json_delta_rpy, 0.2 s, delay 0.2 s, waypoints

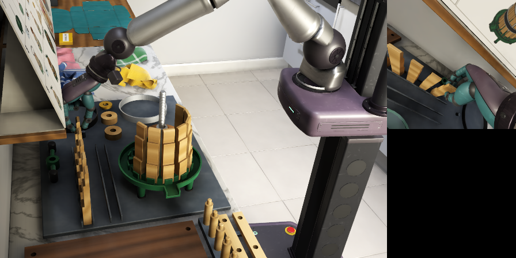R 735 120 145, 0 0 -100, 99 16 0, 16, tips 15 30 124, 24 59 126, 6 62 125, -10 40 66, -21 39 59. Base. Camera 630 1134 791, -16 -83 -54, -99 14 7

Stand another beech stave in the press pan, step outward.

{"arm": {"position": {"x": -0.2, "y": 0.4, "z": -0.1}, "rotation": {"roll": 0.0, "pitch": 0.0, "yaw": 0.2}, "grip": 0.03, "thumb": {"thumb_x": -1.1, "thumb_y": 4.2, "thumb_z": 0.0}, "index": {"index_x": -0.9, "index_y": -7.1, "index_z": -0.4}, "middle": {"middle_x": 0.0, "middle_y": -8.0, "middle_z": 0.1}, "ring": {"ring_x": 0.0, "ring_y": 0.0, "ring_z": -0.3}, "little": {"little_x": 0.4, "little_y": 0.2, "little_z": -0.7}}}
